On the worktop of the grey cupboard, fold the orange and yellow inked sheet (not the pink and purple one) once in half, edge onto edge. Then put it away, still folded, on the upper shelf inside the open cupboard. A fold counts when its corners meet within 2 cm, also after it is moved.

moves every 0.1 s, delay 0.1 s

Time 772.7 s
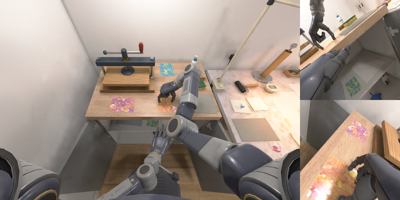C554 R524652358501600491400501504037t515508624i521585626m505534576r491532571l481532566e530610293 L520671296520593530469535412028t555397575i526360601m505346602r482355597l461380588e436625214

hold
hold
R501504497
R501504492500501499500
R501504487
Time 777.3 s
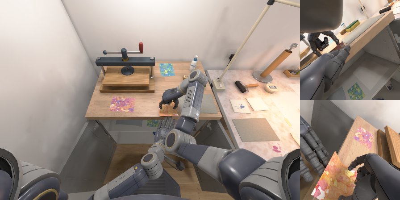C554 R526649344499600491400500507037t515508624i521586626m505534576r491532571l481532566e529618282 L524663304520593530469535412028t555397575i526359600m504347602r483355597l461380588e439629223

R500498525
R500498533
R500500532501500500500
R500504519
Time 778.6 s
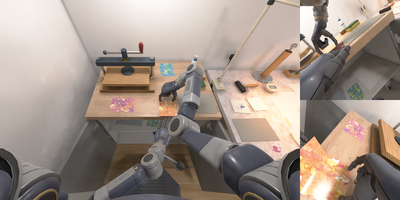C554 R526652358499600491400499507037t515508624i521586626m505534576r491532571l481532566e532610293 L524663304520593530469535412029t555397575i526359600m504347602r483355597l461379588e439629223

R500502499
R500502498
R500503498
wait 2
L500497504
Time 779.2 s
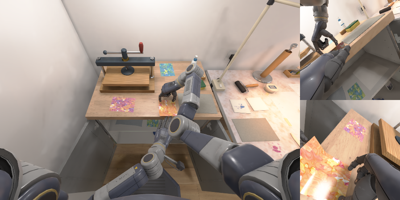C554 R526652359499600492400500507037t515507624i521586626m505534576r491532571l481532566e532610293 L524663304520593530469535412029t555397575i526359600m504347602r483355597l461379588e439630224

R500504498 L500494509
L500492513
L501491514
L501492515
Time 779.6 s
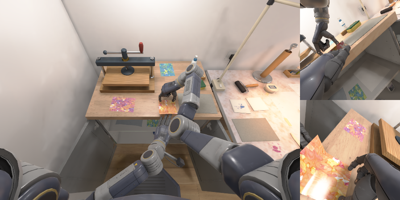C554 R526652359499600492400500507038t515507624i521585626m505534576r491532571l481532566e532610293 L524661308520593530469535412029t555397575i526359600m504347602r483355597l461379588e440630226

L500494515i500498497
L500496515
L500497516m501499499
L499499516
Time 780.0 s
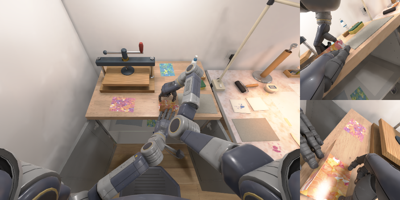C554 R526652359499600492400500507038t515507624i521585626m505534576r491532571l481532566e532610293 L524658315520593530469535412028t555397575i526359600m504347602r483355597l461379588e441632232

L499501515
L500504512
L501505510
L500505507m500501501
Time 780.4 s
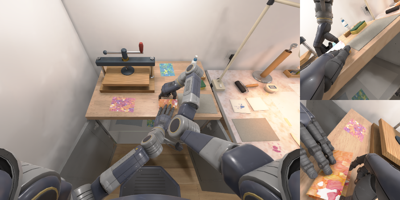C554 R526652359499600492400500507038t515507624i521585626m505534576r491532571l481532566e532610293 L524659321520593531469536412029t555397575i526359601m505346601r483355597l461379588e443632236

L500505505r499501501
L500503503
hold
hold
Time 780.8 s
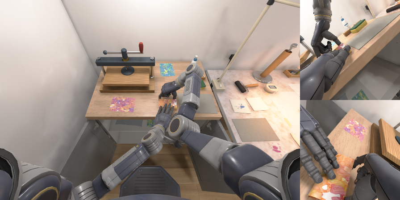C554 R526652359499600492400500507038t515507624i521585626m505534576r491532571l481532566e532610293 L524661324520593531469536412029t555397575i526359601m505347602r482355597l461379588e443632238

hold
Lm499500500
Ll500500499
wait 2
R500500500t500498500i500503500m499522537r498521538l499508528 Ll499497496
R501496502m499551549r496549550l494534544 L501501500
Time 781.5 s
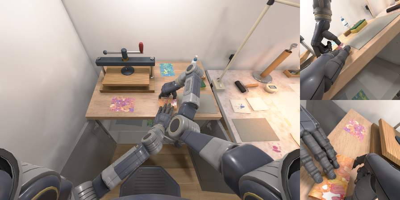C554 R526652359499600492400500507038t515507624i521585626m505534577r491532572l481532567e532610294 L524661324520593531469536412029t555397575i526359601m504347602r482355597l461381590e443632238

R502487506m499551540l491556537 L501503501m500501501r500501500
R503480509r499532514l491547516 L500505503501500500500
R503479510500499500500m500513502r500516502l499524500 L500507504
R503482508r500510501l501506499 L500508505
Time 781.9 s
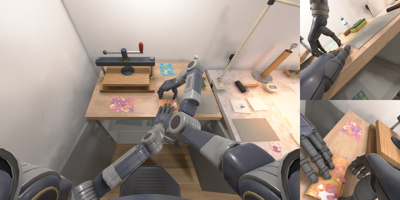C554 R526647361499600491400500507065t515506624i521588626m504584624r487578621l472581611e533607296 L524662325520593531469536412028t555397575i526359601m504347602r482355597l460379588e443632238

R502489505l501505498 L500509506501499500500i501497496
Rl500504499 L500509506i501499498m500500501r500500501l500498497
Rr500501500 L500508505501500500500i501498497l500498496
L500507505i501498496m500500499r500499500l499497495
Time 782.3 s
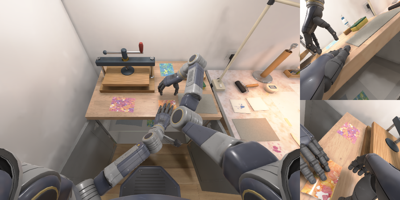C554 R527642364499600491400500506068t515505624i521588626m504588625r487588622l473588609e534604299 L524665328520592533470538412029t555397575i526358599m504347602r482356597l460379587e443633239

L500507505502500500500i501498496l499497495
L500506504502500500500i500498495l499499497
L500506503501500500500i500497493m500501500l499499497
L499506502500500500500i500497494m500501500l499498495
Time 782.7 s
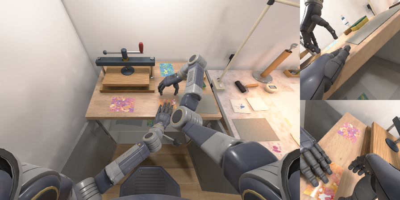C554 R527642364499600491400500506068t515505624i521588626m504588625r487588622l472590609e534604299 L524668330520591536470541414030t555397575i527357598m504347603r482355597l460376585e444633241

L499504501i500500501m500501499l499499496
Li500503505m500501499l500500499
Li500502504m500501499l500500501
Lm500501498r500501501l501501504
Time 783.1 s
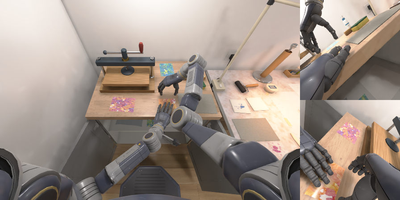C554 R527642364499600491400500506068t515505624i521588626m504588625r487588622l472590609e534604300 L524668331521590538470543415030t555397575i527356595m505347603r482354597l460376581e444633241

Rt500505500i500497500m500496500r500496500l500496500 L500503498
Rt500512500i500489500m500488500r500488500l500489500 L500502493m499499496
Rr500489500l500490500 L500501487m499499497l500502503
Rt500505500i500496500m500495500r500495500l500496500 L500500482497500500500i499502502m499499499r500502502
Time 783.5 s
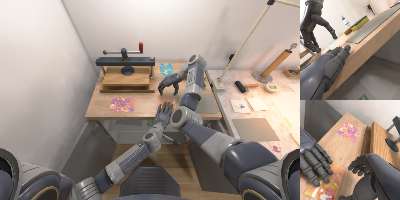C554 R527642364499600491400500506059t515510624i521584626m504584625r487584622l473585609e534604299 L524669330520590538470542414031t555397575i527355595m505347600r483354596l460376583e443633240

Rt500503500i500497500m500498500r500498500l500499500 L500500480m500499501r500503502l500502503
Rt500505500i500496500m500498500l500499500 L500500478497500501500i499502503
Rt500501500i500497500m500499500 L500500478497500501500i499502503m500501503r500503502l501502502
Rt500507499i500495499m500498499 L500500479497500500500m500502503r500502503
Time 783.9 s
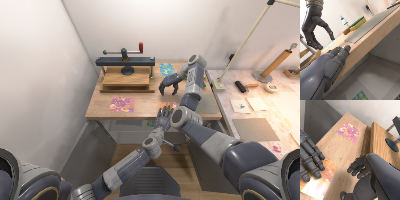C554 R527642364499600491400500506045t515517624i521577626m504577625r487577622l472579609e534604299 L524668323520591535470540413032t555397575i527355595m504345599r482355596l460377585e442632235

Rt500499500i500501500m500501500 L500501479497500500500i500503503r500503504
L500501478497500500500i500502501l501501501
R500499498500501501500 L500500479497500500500i500502502r500503503
R504496493502503504500 L500496484497500500500
